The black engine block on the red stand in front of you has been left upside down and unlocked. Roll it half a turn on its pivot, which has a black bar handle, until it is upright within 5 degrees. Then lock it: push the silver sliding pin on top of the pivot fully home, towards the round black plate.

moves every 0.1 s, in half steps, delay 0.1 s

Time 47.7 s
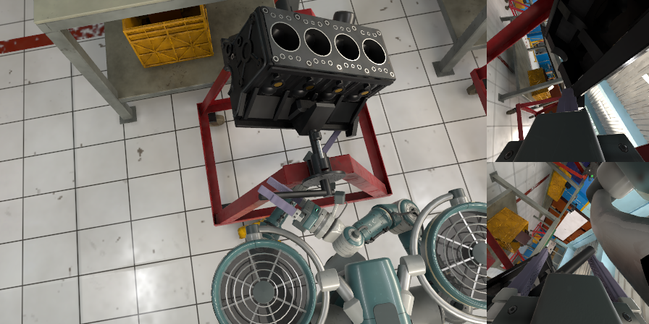C572 R502725309419493558475414455080e594760293 L562782366556470577498406465000e502788273

L490500502526480525500
L492498503526480522500
L494494503526480522500
L496492504526480522500
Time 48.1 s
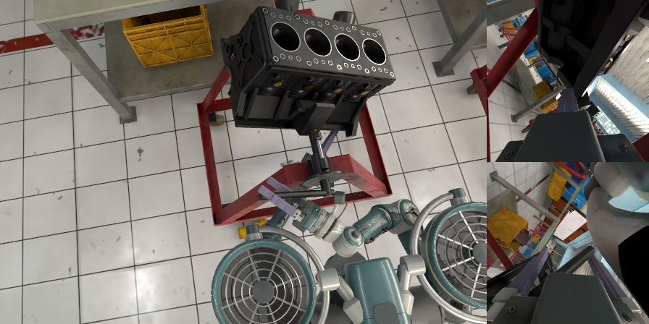C572 R502725309419493558476414455080e594760293 L560783366551465579519415450000e505791272

L496490504525480524500
L500490503522482521500
L501488501517486517500
L507482504511492508500
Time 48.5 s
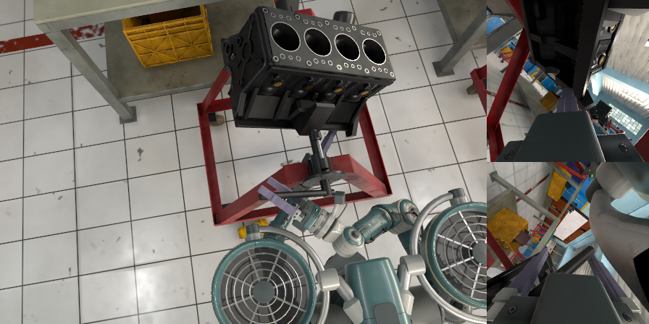C572 R502725309419493558476414455080e594760293 L559781367546459579538428441000e507792272

L510476504
L513476504
L513478501
L514478503
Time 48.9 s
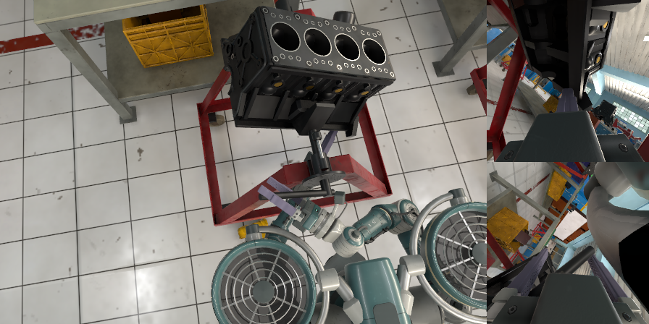C572 R502725309419493558475414455080e594760293 L560779367545459579542431441000e508792272

L514476503504502498500
hold
hold
R492532500511490469500 L520470502507506496500
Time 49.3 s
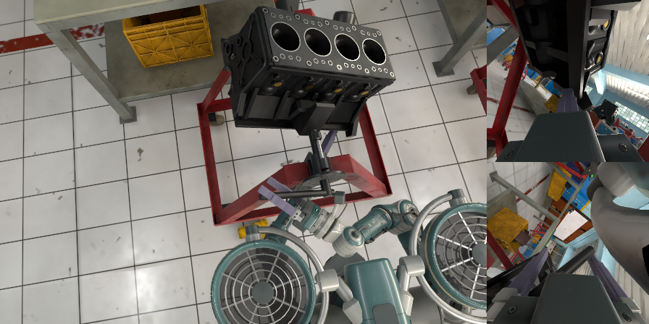C572 R502725309419493558476414455080e594760293 L560779367545460580542431442000e508792272

R489538497512488464500 L526462502508508497500
R487546496513488460500 L533454501511510497500
R484554496515488456500e504486501 L540446502511512497500
R483560495514488450500 L545442502510514496500
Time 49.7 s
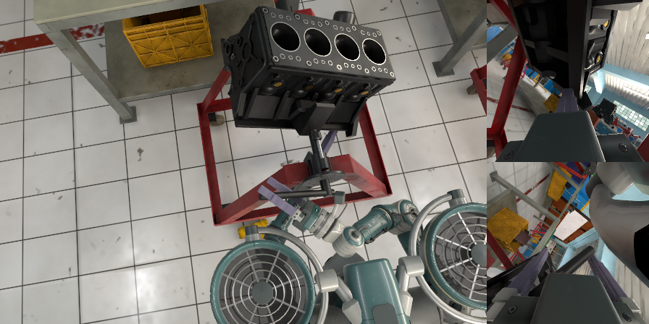C572 R502726309419494558474414455080e594760293 L560778367547460578541431440000e508791273

R483564495513488449500 L545440502508514497500
R484562496513488452500 L541442501507514496500
R487558496512486453500e499482499 L535446501506512497500
R486560495509486453500 L533450501506512497500
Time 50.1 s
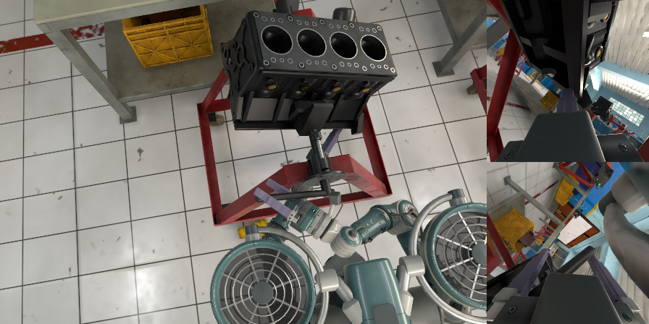C572 R500730309418502558466418455080e593759293 L564775368552462577539430439000e508788274

R486564495505484452500 L528454502506510497500
R484572493502482446500e493480496 L517474502503508497500
R483578492500480442500e487486493 L504498501501504499500
R483580492500480442500e481484491 L490512496500500497500
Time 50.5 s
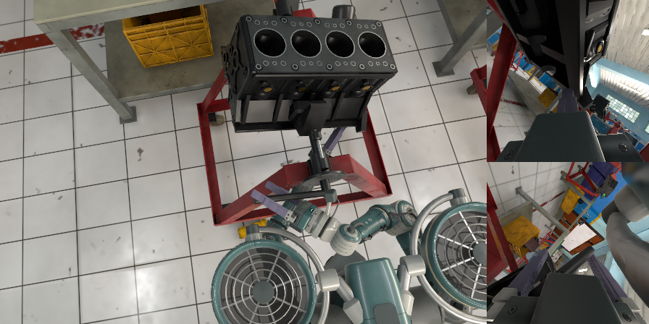C572 R499734308417513554460419458080e591759292 L566773368554462575536430438000e508786275

R486582492500482439500 L474528486501496496500
R487582493497482442500 L458536468501494490500
R493574493496482446500e491472495 L444546452503492486500
R496576493493482446500e490476493 L429550441501488482500
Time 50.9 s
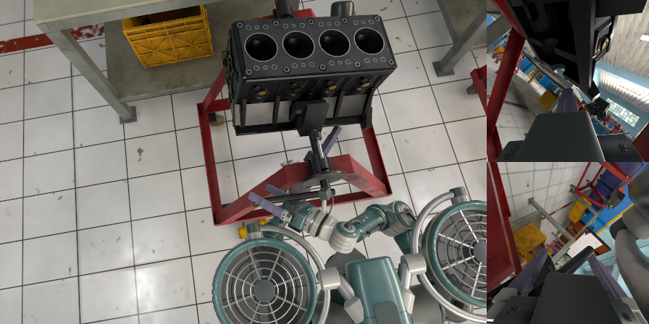C572 R498739307418524551452422460080e589759291 L558780363549459577535429439000e502793270

R497582494494482442500 L426548438502486480500e453552442
R500586494494482439500 L429546432501486479500e456548436
R503582494493482441500e481474488 L431542428501484479500e460540432
R506574494493484446500 L429540424501482479500
